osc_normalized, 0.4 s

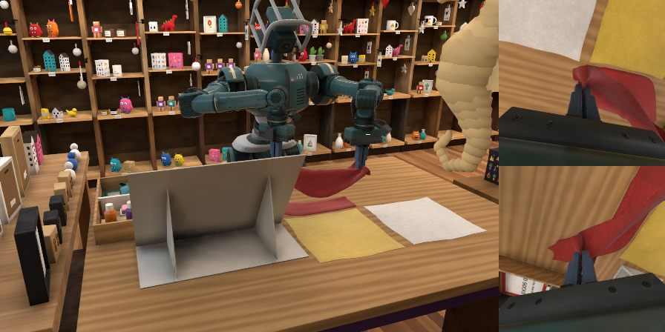R 471 -179 145, -1 -1 -100, 83 56 -1, 4. L 601 58 141, -1 -1 -100, -2 -100 1, 4. Base. Camera 1632 -657 560, -90 30 -33, 32 95 -1

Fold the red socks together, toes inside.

[0.000, 0.000, 0.000, 0.000, 0.000, 0.000, 0.88, 0.000, 0.002, -0.001, 0.000, 0.000, 0.000, 1.00, 0.019, -0.284, -0.009]
